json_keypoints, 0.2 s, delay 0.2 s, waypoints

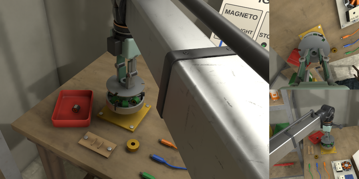R 569 -640 122, 0 1 -100, -90 44 0, 25. Base. Camera 363 -194 481, 29 -72 -62, -91 -41 5
{"arm": {"points": [569.7, -640.7, 241.7, 589.8, -650.1, 121.6, 549.1, -630.1, 121.8]}, "base": [0.0, 0.0, 0.000]}

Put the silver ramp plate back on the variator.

{"arm": {"points": [569.7, -640.7, 229.8, 585.2, -648.0, 109.8, 553.8, -632.3, 109.9]}, "base": [-0.7, 0.1, 0.000]}
